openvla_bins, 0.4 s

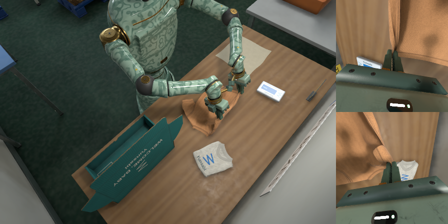R 262 23 1103, 33 67 67, 63 37 -68, 3. L 413 -117 1237, 33 66 67, -62 -38 69, 4. Base. Camera 1128, -9 -48 -87

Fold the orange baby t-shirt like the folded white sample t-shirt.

147 132 141 121 134 126 0 145 130 142 120 134 125 14 128 128 128
